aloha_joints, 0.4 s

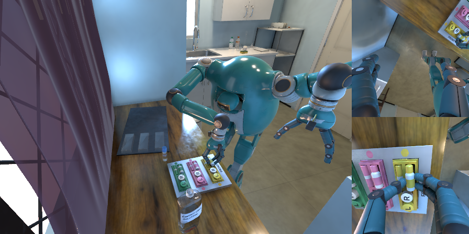R joints 96 16 -77 92 -110 91 124, 395 99 45, 10 -5 -99, -88 46 -11, 14, tips 0 -16 146, 12 15 146, -12 16 146. L joints 56 123 -24 120 -58 87 -61, 340 398 303, 0 0 -100, 0 -100 0, 126, tips 0 75 145, 12 -74 147, -12 -74 147. Torso joints 430. Base. Camera 935 433 689, -57 -63 -53, -73 68 -2
[0.970, 2.154, -0.420, 2.100, -1.007, 1.517, -1.068, 1.00, 0.000, 0.075, 0.145, 0.012, -0.074, 0.147, -0.012, -0.074, 0.147, 1.670, 0.271, -1.346, 1.609, -1.926, 1.581, 2.169, 0.11, 0.000, -0.016, 0.146, 0.012, 0.015, 0.146, -0.012, 0.016, 0.146, 0.430, 0.000, 0.000, 0.000]

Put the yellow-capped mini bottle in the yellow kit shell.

[0.970, 2.154, -0.419, 2.099, -1.007, 1.518, -1.067, 1.00, 0.000, 0.075, 0.145, 0.012, -0.074, 0.147, -0.012, -0.074, 0.147, 1.667, 0.272, -1.349, 1.610, -1.931, 1.578, 2.170, 0.16, 0.000, -0.018, 0.145, 0.012, 0.017, 0.145, -0.012, 0.018, 0.146, 0.430, 0.000, 0.000, 0.000]
